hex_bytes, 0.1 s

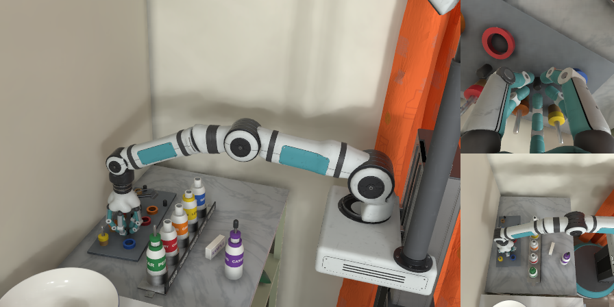R -312 959 1276, 0 100 0, -65 0 -76, 28, tips 0 -22 146, 21 -7 146, 13 18 146, -13 18 146, -21 -6 147. Base. Camera 995, 2 46 89, 100 -4 0

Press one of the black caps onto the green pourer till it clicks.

800800800800800800DF280080F8007E78028017F07EC8018077E1801800800800800800800
